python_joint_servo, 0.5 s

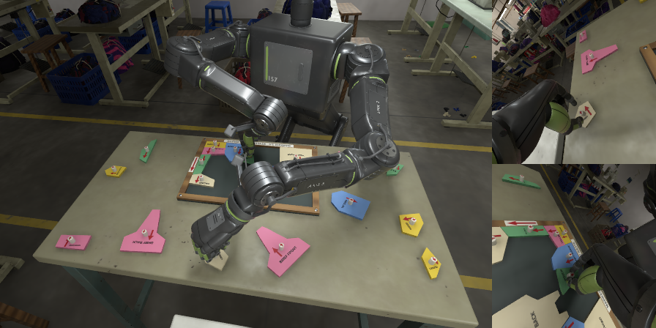R joints 101 -2 -106 92 -60 107 31, 329 -4 46, -1 -1 -100, -50 -87 2, 1, tips 15 35 124, 16 57 125, 7 44 64, -10 43 57, -22 41 52. L joints 73 25 -60 65 71 -65 -8, 649 112 49, 1 -2 -100, -76 65 -2, 15, tips 15 -26 124, 15 -67 126, 6 -44 74, -10 -40 66, -21 -39 59. Torso joints 304. Base. Camera 867 366 608, -60 -42 -69, -55 84 -3
right.servo_j([1.769, -0.041, -1.848, 1.598, -1.042, 1.861, 0.534])
right.gripper.move(0.001)
right.move_thumb(0.015, 0.035, 0.124)
right.move_index(0.016, 0.057, 0.125)
right.move_middle(0.007, 0.044, 0.064)
right.move_ring(-0.010, 0.043, 0.057)
right.move_little(-0.022, 0.041, 0.052)
left.servo_j([1.274, 0.436, -1.048, 1.138, 1.243, -1.134, -0.135])
left.gripper.move(0.015)
left.move_thumb(0.015, -0.026, 0.124)
left.move_index(0.015, -0.067, 0.126)
left.move_middle(0.006, -0.044, 0.074)
left.move_ring(-0.010, -0.040, 0.066)
left.move_little(-0.021, -0.039, 0.059)
torso.move(0.304)
base.move(0.000, 0.000, 0.000)

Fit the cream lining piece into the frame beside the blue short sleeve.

right.servo_j([1.723, -0.051, -1.824, 1.592, -1.088, 1.898, 0.545])
right.gripper.move(0.000)
right.move_thumb(0.015, 0.041, 0.123)
right.move_index(0.017, 0.051, 0.123)
right.move_ring(-0.011, 0.043, 0.057)
right.move_little(-0.021, 0.041, 0.052)
left.servo_j([1.246, 0.431, -1.055, 1.126, 1.233, -1.101, -0.147])
left.gripper.move(0.006)
left.move_thumb(0.015, -0.031, 0.124)
left.move_index(0.015, -0.060, 0.126)
left.move_middle(0.006, -0.044, 0.075)
